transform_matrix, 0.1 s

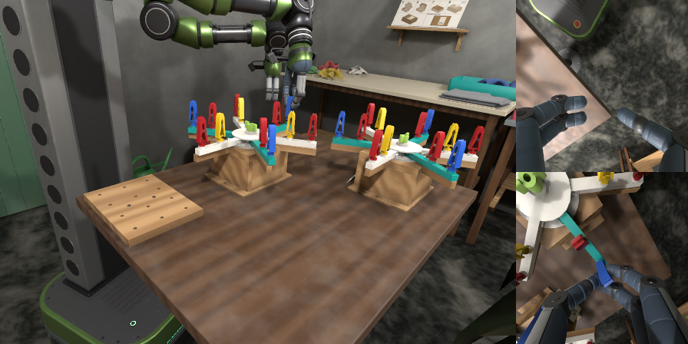R 467 228 163, -8 6 -99, -65 75 10, 0, tips 0 -6 144, 12 14 146, -12 0 143. L 303 441 106, 0 0 -100, -47 88 0, 37, tips 0 28 130, 12 -27 131, -12 -26 131. Base. Camera 770 -590 354, -40 82 -42, 89 46 5
right matrix: -0.754 -0.652 -0.079 0.467 -0.657 0.752 0.061 0.228 0.020 0.098 -0.995 0.163; gripper: 0.000; thumb: 0.000 -0.006 0.144; index: 0.012 0.014 0.146; middle: -0.012 0.000 0.143
left matrix: -0.884 -0.467 -0.001 0.303 -0.467 0.884 0.000 0.441 0.001 0.000 -1.000 0.106; gripper: 0.037; thumb: 0.000 0.028 0.130; index: 0.012 -0.027 0.131; middle: -0.012 -0.026 0.131
base: 0.000 0.000 0.000

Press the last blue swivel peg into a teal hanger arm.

right matrix: -0.754 -0.652 -0.079 0.466 -0.656 0.752 0.060 0.226 0.021 0.097 -0.995 0.154; thumb: 0.000 0.026 0.119; index: 0.012 -0.022 0.124; middle: -0.012 -0.022 0.128
left matrix: -0.884 -0.467 -0.001 0.303 -0.467 0.884 0.000 0.441 0.001 0.000 -1.000 0.107; gripper: 0.038
